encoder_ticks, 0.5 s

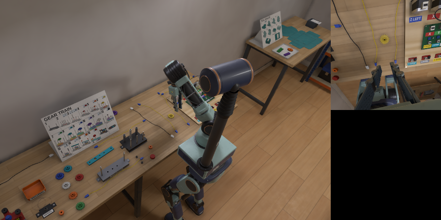R joints -34 41 -60 117 32 59 -52, 372 -106 155, -25 -4 -97, 14 -99 0, 32. Torso joints 394. Base. Camera -437 882 1384, 48 -52 -71, -66 -75 9
1656,2512,1363,3382,2412,2717,1459,32,394,0,0,2048

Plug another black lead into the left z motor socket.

1599,2729,1483,3184,2382,2987,1640,32,394,0,0,2048
